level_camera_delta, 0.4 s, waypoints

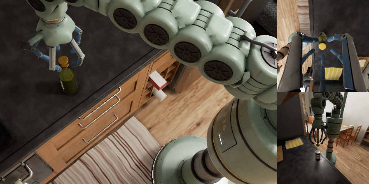R -145 820 450, -2 100 0, 16 0 99, 60, tips 0 -36 191, 35 -11 191, 22 30 192, -22 30 192, -36 -12 192. Camera 1045, 9 92 39, 100 -10 0

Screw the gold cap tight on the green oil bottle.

R504474499501498502504t500497500i501500500m501502500r499501500l499500500
